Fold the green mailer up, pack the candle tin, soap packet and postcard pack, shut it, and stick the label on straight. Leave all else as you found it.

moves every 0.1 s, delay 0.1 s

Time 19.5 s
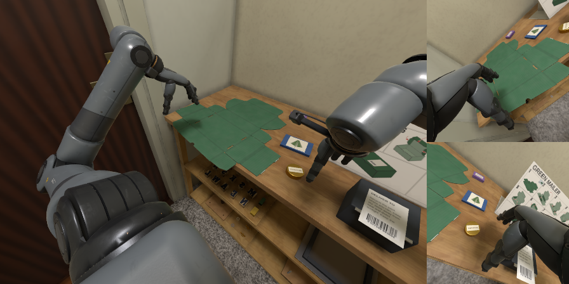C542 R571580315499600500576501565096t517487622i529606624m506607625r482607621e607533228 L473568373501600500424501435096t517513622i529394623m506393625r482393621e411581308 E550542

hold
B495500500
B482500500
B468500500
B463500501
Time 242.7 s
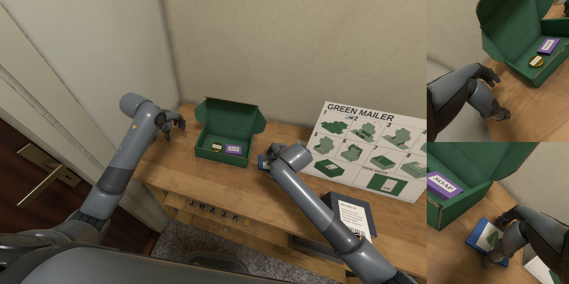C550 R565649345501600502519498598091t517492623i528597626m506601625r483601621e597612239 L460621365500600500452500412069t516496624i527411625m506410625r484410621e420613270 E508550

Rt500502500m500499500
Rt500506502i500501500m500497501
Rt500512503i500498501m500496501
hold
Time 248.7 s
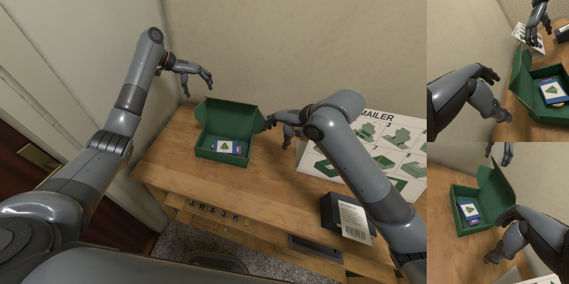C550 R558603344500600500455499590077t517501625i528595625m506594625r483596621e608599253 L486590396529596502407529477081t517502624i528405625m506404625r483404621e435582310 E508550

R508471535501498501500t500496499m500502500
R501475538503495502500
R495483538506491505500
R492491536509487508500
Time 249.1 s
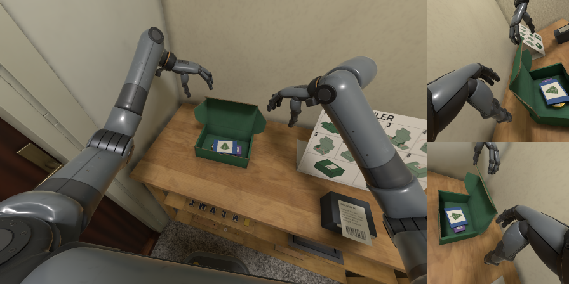C550 R560592359497600503450496587081t516498624i528595625m506596625r483596621e607591266 L486590397530596502407529477081t517502624i528405625m506404625r483404621e436581311 E508550

R490497533512484509500 L500499499
R489501529512483510500
R491503522510487508500
R494502515507492505500
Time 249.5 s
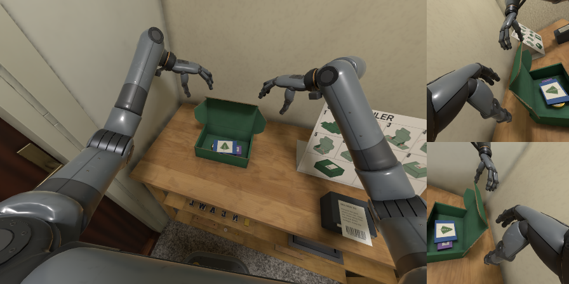C550 R555591373481597515433476571081t516498624i528595625m506596625r483596621e602590273 L486590396529596503407529477081t517502624i528405625m506404625r483404621e436581311 E508550

R497500507503496502500
R499500502501499501500
hold
hold
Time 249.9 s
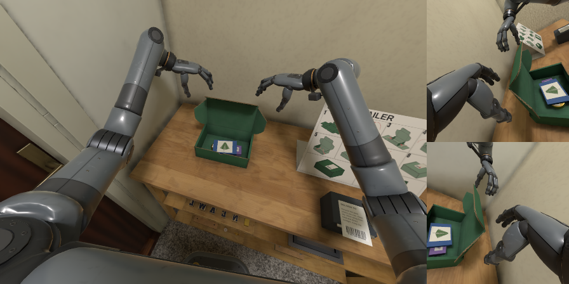C550 R554591376477596518431471566081t516498624i528595625m506596625r483596621e600590275 L486590396530596502407529477081t517502624i528405625m506404625r483404621e436581311 E508550

R494506502 L506506499
R488512504499500499500t500501500r500499500 L512513498500499501500m500501500r500501500
R482519507497501499500m500499500 L518520496499498502500t500497501
R479523507496503499500t500502500i500498500m500497500r500498500 L521523494498496503500t500499500r500502500
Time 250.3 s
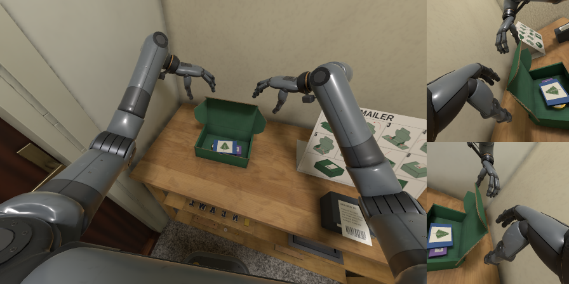C550 R551594377478596517431472566080t516499624i528595625m506596625r483595621e598591276 L489593396529596503407528476080t517502624i528405625m506404625r483405621e437583310 E508550

R481520503495506500500t500503500m500499500r500498500 L517519492496494503500t500497500i500501500r500502500
R486513499494508501500t500511501i500494501m500497500r500496500 L511513491495493503500t500487501i500506501m500503500r500504500
R489508495493509501500t500503500i500497500m500496500 L506507490494492503500t500499500i500503500m500504500
R492505492493510501500t501508500i500495500m500497500r500495500 L503505490493491503500t500500499i500502499m500504499r500505500
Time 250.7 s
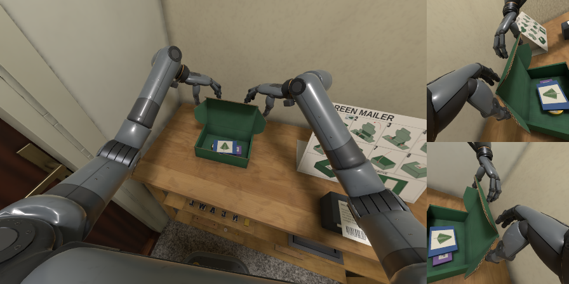C550 R543602378478597511437478575071t516505624i528591625m506593625r483592621e594593277 L495601393524597499409522466070t516494625i528408626m506406625r483408621e439588307 E508550

R494503492493510502500t502519499i499490500m500494500 L502503491494491502500m500504500
R494503494494509502500t502525498i499487500m500492499r500495500 L502503492495492501500t501499500i500503500m500505500r500505500
R494502495496507502500t503531494i499483498m500488498 L502503492495493500500t501496500i500505500m500505500
R494502494497506502500t503521496i499486498m500488499r500495500 L502503492496494500500t502499500i500505500m500505500r500505500
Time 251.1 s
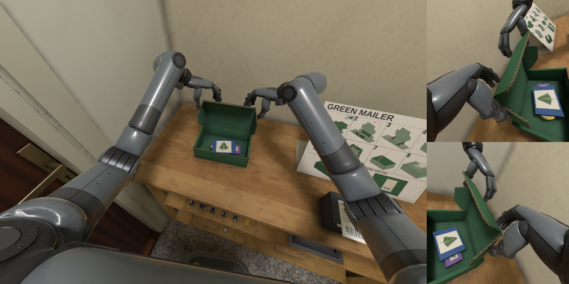C550 R541604375478597504449484585044t516521623i526579625m506585624r484587621e593595276 L496602389522597493413516453071t515499623i527411625m506412625r484413621e438592305 E508550

R494502494497506503500t501484501i501507500m500500501 L502504492496494500500t502500500i500504500m500505500
R494503493498505503500t501480502i501507500m500500501r501494500 L501504491497494499500i500505500m500504500r500504500
R494505488502503503500t502478501i501509501m500504501r500498500 L499507487500497495500t502491501i500503500m500501500r500504500
R494509482507501504500t503487500i500503500 L497509483504499492500t503478500i499508499m500503499
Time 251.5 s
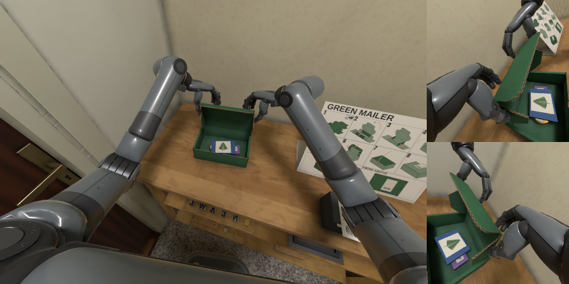C550 R539605372474597504457485589050t515513623i527580624m506580624r484581621e592598274 L496604385524597490418515445067t515501623i527417625m506418625r484418621e438595302 E508550

R494513477513498506500i500501500 L494513477508502488500t504465498i499514499m500506499
R494517472517494507500t503498500 L493516472511506484500t504464495i499516498m500508499
R495521471519492507500t503502500 L492520472512508483500t502504500i500495500m500498500r500498500
R496523474519491507500t502505500 L492524474512510484500t500515501i501492501m500496501e499525462
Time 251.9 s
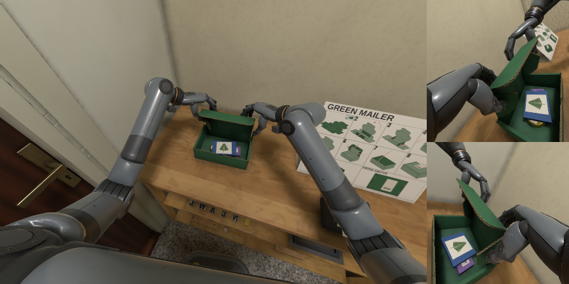C550 R536611363465591520455464582063t517502623i527581625m506581625r484581621e593607259 L494609376541591501420537452031t518472622i526426624m506424624r484420621e434607289 E508550

R497526479518489506500t502507501e503511459 L492527478512512485500t499519501i501491501r500499500
R497527483516489505500t501507501 L495527483511512487500t500512500i500495501
R498522489512491504500t501507501 L496522489508509491500i500498500
R499515494508494502500t499507500i500496500m500498500r500495500 L497515493505506494500t501500500i500498500r500502500
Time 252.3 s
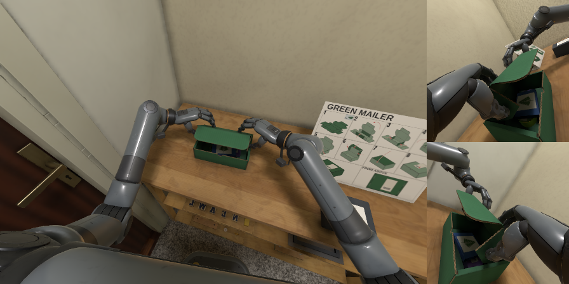C550 R533621354453581535448442562057t518508624i527582625m506581625r484581621e595613241 L492620367559580507424559473059t516493624i527416625m506419625r484419621e434615276 E508550

R499507498i500495500r501494500 L499508497t501488500i500503500m500502500r500504500
R499503499t499505500i500494500m500497500 L500503499500502500500t501487500i500504500
Rt500506500i500494500r500497500 L500500500500501500500t500490500i500505500
Rm500498500r500498500 Lt500495500i500506500r500501500
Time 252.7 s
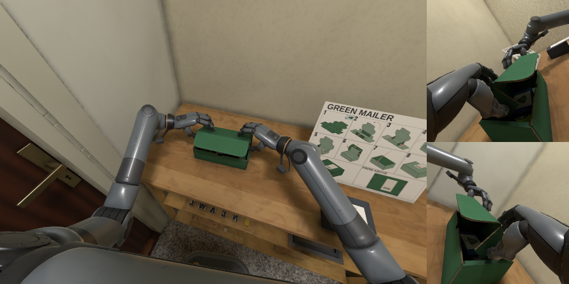C550 R533623353450578538446438557053t517510624i527580625m506579625r485576621e597612239 L492622366562578507425562478052t517486624i527415625m506421625r485422621e434616274 E508550

Rr500498500 L500500500t500496500m500501500r500502500
Rt501506499m500498499r500498500
Ri499494499r500498500 Lt500496499m500502499r500502500
Rt501504500i499495500m500499500 Lt500496499i500505499
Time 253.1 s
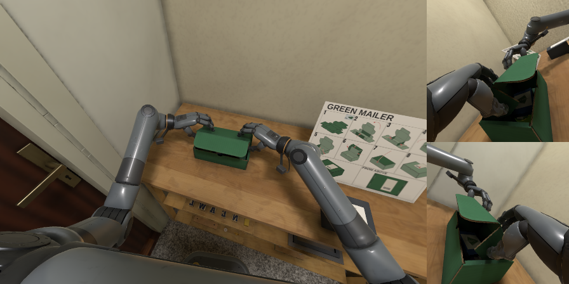C550 R533623353450578538446438557050t517512624i527580625m506577624r485573621e597612239 L492622366563578507425563478049t517485624i527417625m506422625r485424621e434616274 E508550

Rt501503500 Lr500501500
R500500500t501502500i500497500 Li500504500
R500499500500499499500t500501500i500499500 L499499499500500502500t500499500i500501500
R500498499499499497500t500501500i500500499 L497498499500501504500t500500501i500499500
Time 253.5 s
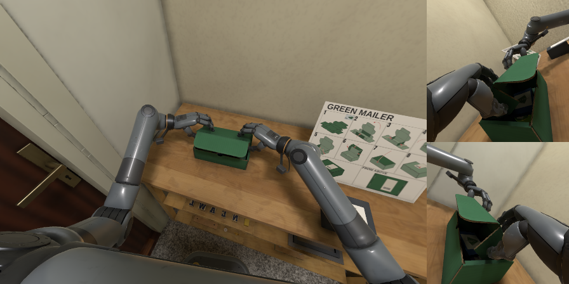C550 R533623353450578537446438557050t517512624i526579625m506576624r485572621e597612239 L492622366562578507425562478047t517484623i527417625m506423624r485425621e434616274 E508550

R499495498498498495500t500499500i500501500m500501500r500502500 L495496498501501506500t500501500i500499500m500499500r500499500
R499493497497497493500t500501500r500501500 L494494498501501508500
R499490499496498492500t501500500m500502500r500502500 L495491499500501509500i500501500m500498500r500498500
R501487502495499493500t500499500i500501500m500503500r500503500 L496488502499501509500t500501500i500499500m500497500r500497500
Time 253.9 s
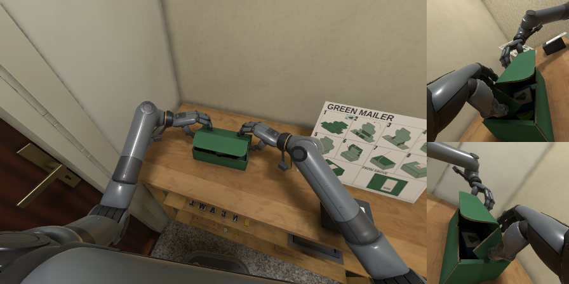C550 R533621352456583533439445557052t517511624i527581625m506577625r485573621e599610241 L489621365555584507419555479052t517487623i527414625m506422624r485424621e431615275 E508550

R503484506495500494500t500493500i501507500m500510500r499511500 L498484507499499508500t500509500i501493500m500490500r499489500
R504481510495502496500t500499500i500502500m500504500r499508500 L500481511498498507500t500505500i500497500m500496500r499493500
R506477510495503497500t500496500i500505500m500507500r499511500 L500478513498498506500t500508500i501493500m500493501r499491500
R507474508495503497500t500499500i500502500m500503500r499506500 L497476514498498506500t500503500m500497501r500496500
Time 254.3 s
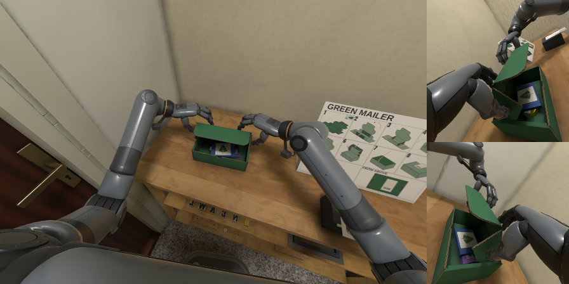C550 R535614355463589527436455562061t517507624i527585625m506584625r484583621e601607248 L488614369545589506414545477063t517492624i528409625m506415624r484416621e429611280 E508550

R507470505493505497500t500495500i501506500m500507500r499507500 L496477520498500508500t500506500i501494500m500493500r499493500
R505467502489508497500t500498500i500502500m500502500r500502500 L496481526497502512500t500503500i500499500m500496500r500496500
R500468502485511496500t500498500i500502500m500503500r500502500 L499492534497504517500t500505500i500499500m500495500r500495500
R494471503482513494500m500501500 L504503540497506522500i500501500m500496500r500496500
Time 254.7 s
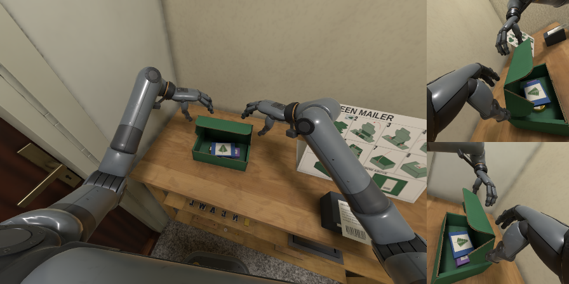C550 R538602356470594518441467573069t517504624i527590625m506590625r484590621e603602257 L486605378531595501408530476075t516498624i528404625m506409625r483409621e429602293 E508550

R486479506480515493500 L511516535497507524500t500503500m500496500r500496500
R478485509479516493500t500501500i500499500m500499500r500499500 L517527525498507524500t500503500m500497500r500497500
R472490510478517493500t500504500 L518538513499506520500i500499500m500498500
R469494511478517493500t500501500i500500499 L517544505499504516500i500499500
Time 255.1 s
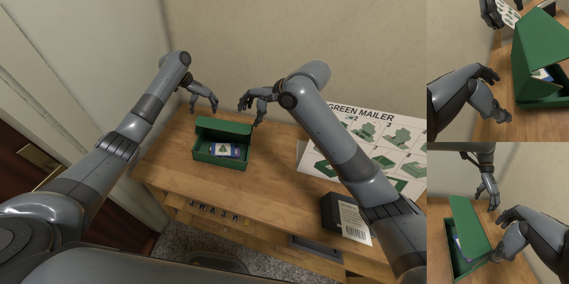C550 R531593358483598494458498591070t517504624i527590625m506590625r484590621e599592274 L490614391497600495401496485082t516503624i528404625m506404625r483404621e439583310 E508550

R467496511478516493500t500502500i500499500m500499500 L512547498500503510500
R466497512479516493500t500499500i500499500 L508544494
R467497512479517493500 L504535492500501501500
R467498511479516493500t500501500i500499500m500499500r500499500 L502522493500500500500
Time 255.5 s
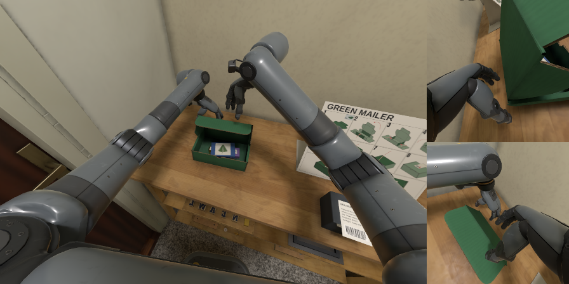C550 R518592363489593466484532593067t517505624i527589625m506589625r484589621e583581292 L494633390484599494402484489083t516503624i528403625m506404625r483404621e448583311 E508550

R469500510480515493500t500501500e455464524 L501510495
R473504509481514493500e458462518 L501503497
R481511507486512495500e469473510
R486519505491508497500e478484505
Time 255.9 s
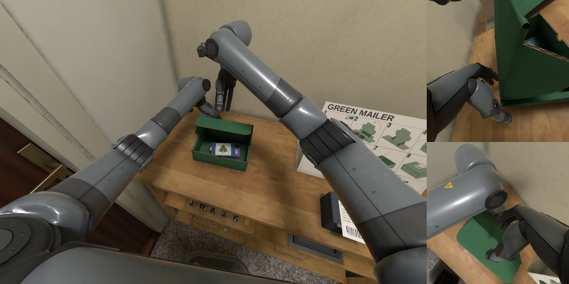C550 R506592366488581442509559581066t517506624i527588625m506588625r484589621e563565303 L495637389484599494402484489083t516503624i528403625m506404625r483404621e448586310 E508550

R494522503495504499500e492492502
R499518502e501496501
R501511501e504500500
hold
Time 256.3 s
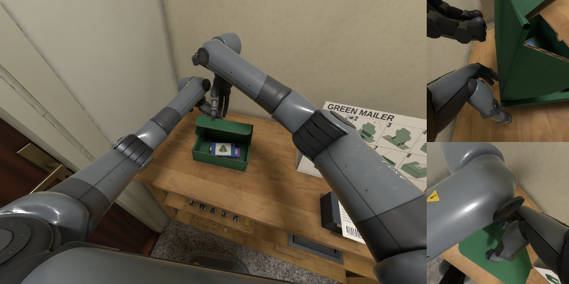C550 R503600367486577438514564576066t517506624i527588625m506588625r484589621e558560304 L495637389484599494402484489083t516503624i528403625m506404625r483404621e448586309 E508550

hold
hold
R500501497503501499500t500502500i500499500r500499500 L500500498
R500503494507501499500t500507500i500496500m500498500r500497500 L499500496
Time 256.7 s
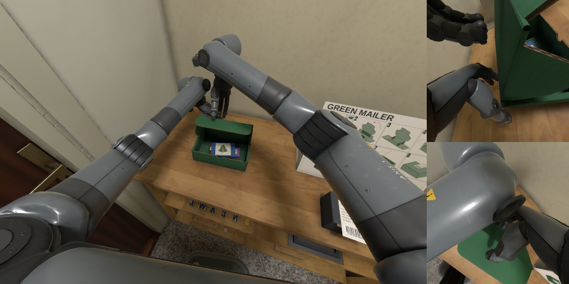C550 R504600367486578438514563576066t517506624i527588625m506588625r484588621e558561304 L495636389484599494402484489083t516503624i528403625m506404625r483404621e448586310 E508550

R500506489511501498500t500501500i500499500m500499500r500497500 L499500495
R499508485515501498500t500509500i500495500m500496500r500496500 L499500495
R499510484518501498500t500501500i500498500m500498500r500498500
R499511484520501498500t500503500i500498500r500497500
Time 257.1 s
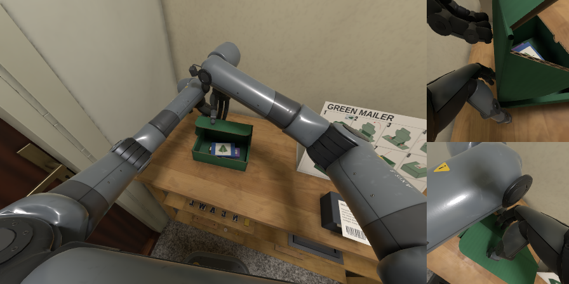C550 R503604363488588454517547587057t517511624i527584625m506586625r484585621e568567302 L495637387484599494402484489083t516503624i528403625m506404625r483404621e446588308 E508550

R498512486521501498500t500512499i499493500m500496500
R498512488521500499500t501521497i499489499m500494499r500496500
R498512490521500499500t502530494i499484498m500490499e520513488 Li500501500
R499513491521501499500t501517497i499491499m500495499r500496500
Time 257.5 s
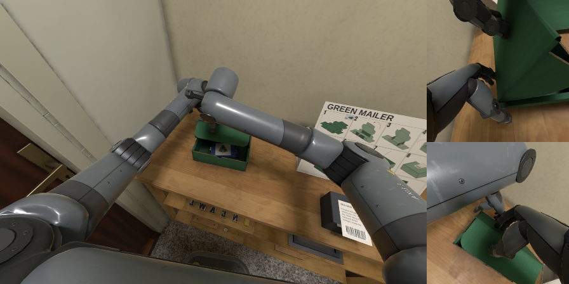C550 R502609358489598484518518597041t518521623i526577624m506580624r484581621e579576297 L495637387484599494402484489083t516503624i528403625m506404625r483404621e446588308 E508550

R499513493521500499500t500507499i500493499m500494500r501494500
R500514494521499499500t500501500i500497500m500497500
R500514496521499500500t500501500i501500500m500501500r500501500
R501514497522498500500t499495502i500502501m500499501r500498500
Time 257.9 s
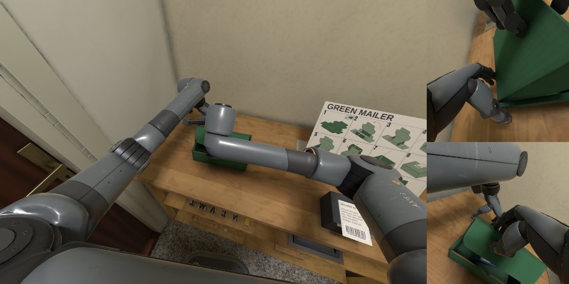C550 R502613355490598516518486597031t518526622i526571624m506574624r485575621e586581291 L495636387484599494402484489083t516503624i528403625m506404625r483404621e446588309 E508550

R502514499521497500500t499494502e512510487
R503514501519497501500t499497500i500498500e511508488
R503513502518497502500t499504499i500499500m500500499r500494500e510508488 Li500502500
R503513502516496502500t500512498i500496499m500499499r501494500e509508489
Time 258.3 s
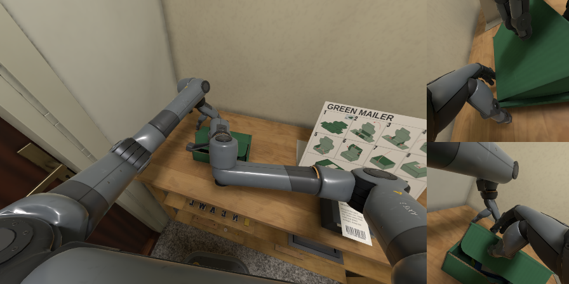C550 R502617355486589543514459590041t517516624i526572625m506573625r485574621e591586286 L495637387484599494402484488083t516503624i528403625m506404625r483404621e446588309 E508550

R503514501513497501500e506508490
R502516499509498500500e503508492 L500500499
R500517498e499507495
R500516497500501499500e497506497
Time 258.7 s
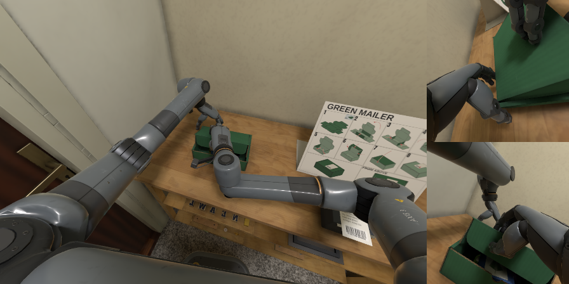C550 R501621353481581556511445583031t518524623i526569624m506573624r485569621e594589281 L495636387484599494402484488083t516503624i528403624m506404625r483404621e446588308 E508550

R500513497498502499500r500498499 Li500502501
R500511499497502499500r500498499
Rr500498499
Rr500498500
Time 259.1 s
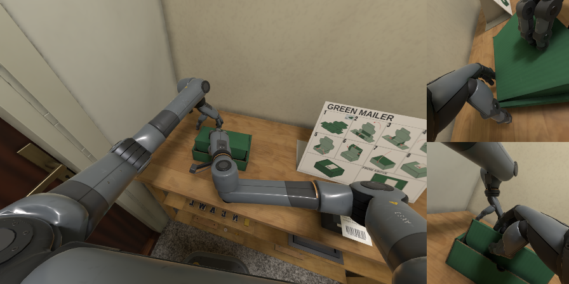C550 R501625351483582554512447584033t517522623i526569624m506573624r485572621e593591280 L495636387484599494402484488083t516503624i528403625m506404625r483404621e446588308 E508550

Ri500501500r500499500 Li500503500
hold
Rt500505499
R502503502499502499500t500502500i500499500r500499500
R501503501498502498500t500499500i500501500m500501500r500501500
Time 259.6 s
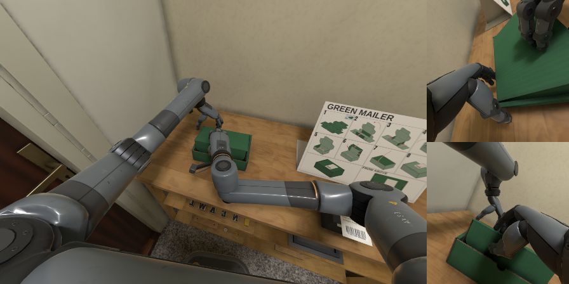C550 R501625351483582554512447584034t517522623i526570624m506573624r485573621e592591280 L495637387484599494402484488083t516503624i528404625m506404625r483404621e446588308 E508550

R501504500497503496500t500499500
R501503499497505495500
R500502498496506494500t499500500m500501500r500501500
R499502496496506494500t499498500i500503500m500503500r500503500
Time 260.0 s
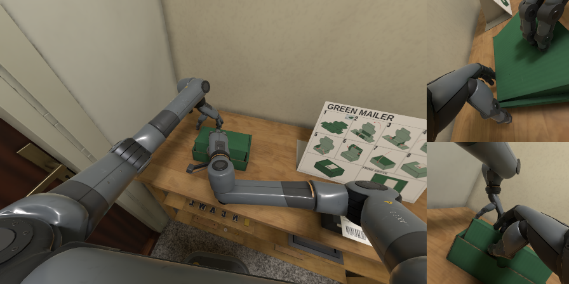C550 R501626350489585552513449585038t518519623i526572624m506575624r485574621e590592281 L495637387484599494402484488083t516503624i528404625m506404625r483404621e446588308 E508550

R499503495496505494500t499495500i501507500m500506500r499506500 Li500502501
R499503494496505494500t499497500m500504500r500504500
R499504494496505494500t500495500i501508500m500506500r499505499
R500505494495504495500t500497500r500502500
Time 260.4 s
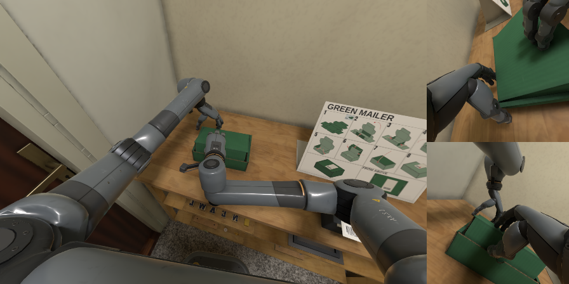C550 R501627347500588547516453587048t517515623i526579624m506581624r484580621e585594283 L495637387484599494402484489082t516503624i528405625m506404625r483404621e446588308 E508550

R501507494494503496500t500495500i501507501m500506500r500505500e494500503
R503509494495503498500t500496500
R505512493495501500500t500495500i500504500m500504500r499505500 Li500500499
R506514492495500500500t500495500i500503500m500504500r500505499
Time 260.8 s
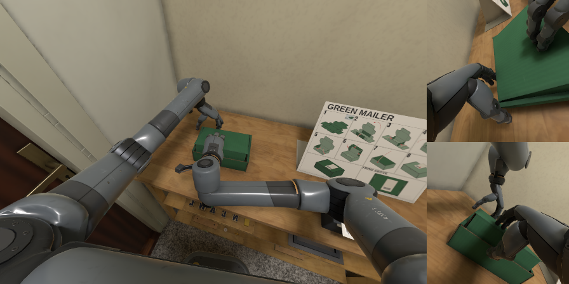C550 R501629345508591541517458589062t517511623i527589625m506589624r484585621e582594284 L495637387484599494402484489082t516503624i528405625m506404625r483404621e446588308 E508550

R506514491495500500500i500501500m500502500r500502500 Li500499500
R506514491496501501500
R504512493i500498500m500498500
R502507496499500500500i500498500r500499500 L500499500
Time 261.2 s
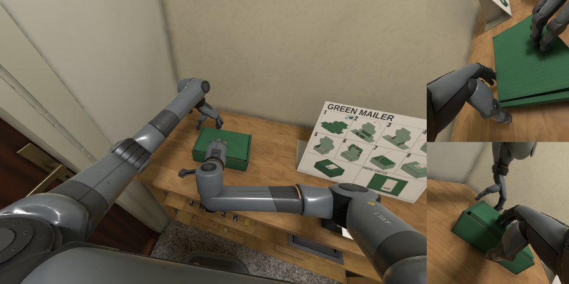C550 R504635341507593535518464592070t517506624i528592625m506594624r484589621e584597281 L495637387484599494402484489083t516503624i528404625m506404625r483404621e446588308 E508550

R502499498i500496500m500495500 L500493502
R502492498500500500500t500502500i499494500r500498500 L500484505
R503486498502500500500m500495500e504495503 L499474506
R505484497504500500500t500504500i500498500m500499500r500496500e505494503 L499468505t501498500i500501500m500502500r500502500
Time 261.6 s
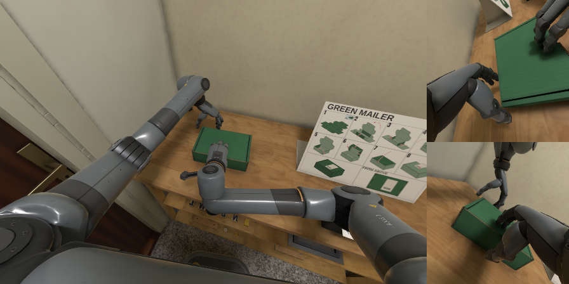C550 R505635339507593535518464592067t517506623i527588625m506590624r484588621e585597280 L495633388484599494402484489083t516503624i528404625m506404625r483404621e446586309 E508550

R506487496506500499500t501516499i499492500m500496500 L498471502500502499500t501496501m500501500
R507491495507500498500t500504500i500495500m500495500r500496500 L497479499500503498500t501489501i500505500m500503500r500504500
R508494495507500498500r500497500 L496489498501504498500t500497500i500503500m500503500
R507495495506500499500t499497500i500499500m500495500r500497500 L496496497501504498500t500495500r500504500
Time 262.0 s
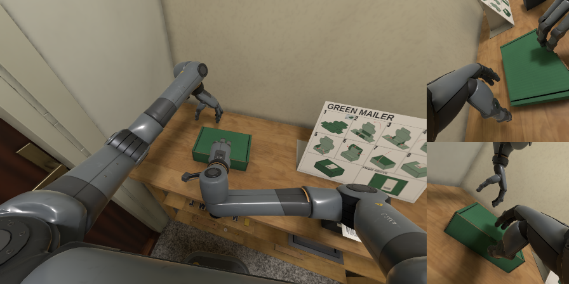C550 R507629338509590542517457589050t517517623i527581625m506586624r484584621e588595280 L494621389486599495401485491076t517499624i528406625m506405625r483406621e445583311 E508550

R505496496505500499500t500501500m500500501 L496498497500505498500t500484500i499509501m500506500r500503500
R504498498504500499500t500507500i500496500m500499500 L496499497500505498500t500499499i500503499m500505500r500504500
R502499499t500501500i500499500 L495499497500505498500t500501499i500502499m500505500r500504500
Rt500498500i500501500m500497500 L495499497500505498500t500503499i500501499m500505500r500505500
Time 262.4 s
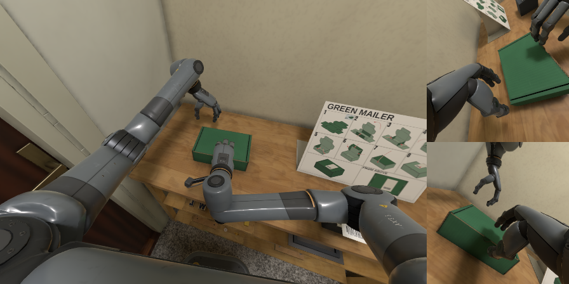C550 R510628337510586549516450585049t517515623i526579625m506583625r484581621e590594279 L492620388488599497401488498058t517487624i527414625m506411625r484411621e443583311 E508550

L495498497500504498500t500496500m500501500
L495499497500504498500t500486499i499508500m500503499r500505500
L496499497500505498500t500497500i500505500m500504500
L496499497500505498500t500494500i500506500r500505500
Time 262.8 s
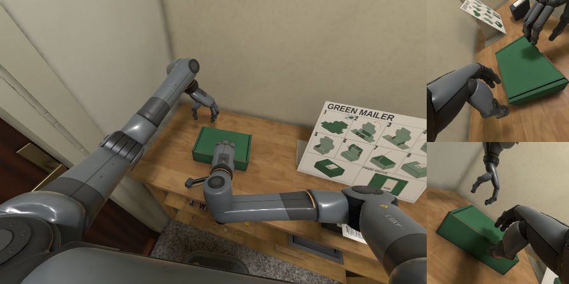C550 R510628336510586550516449585050t517514623i527580625m506581625r484581621e590594279 L490620387491600498400491505054t517486624i527416624m506415624r484416621e441584310 E508550

L496498497500505498500t500502500i500502500m500501500r500502500
L496498497500505497500t500499500i500505500m500505500r500505500
L495499497500504498500
L495499497501504498500t500497500i500505500m500505500r500505500
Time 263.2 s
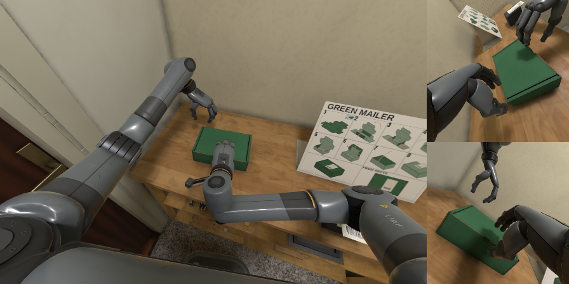C550 R510628336510586550516449585050t517514623i527580625m506580625r484581621e590594279 L488619385495600499401495512047t517484623i526422624m506419624r485421621e440584310 E508550

L495498497501505498500t500496500m500505500r500504500
L495499497500505498500t500495500i500503500m500501500r500505500
L496499497500505498500t501484497i499509499m500504499
L497499497500504498500t500498500i500503500m500504500r500503500
